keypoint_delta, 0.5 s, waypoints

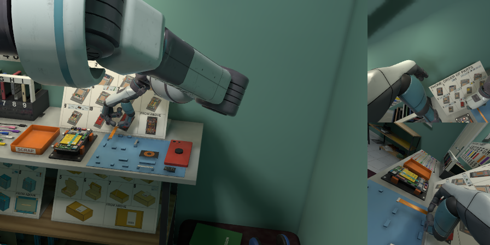R -203 663 1358, 0 100 1, -98 0 21, 0, tips 24 44 133, 27 71 135, 9 55 81. L -342 198 1367, 0 100 0, -2 0 -100, 119, tips 22 14 152, 30 -130 154, 6 -130 154. Camera 707, 3 42 91, 100 -7 0

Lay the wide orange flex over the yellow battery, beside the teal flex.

R407494464499499499499499499t500504498i501496498m500500500 L499500500
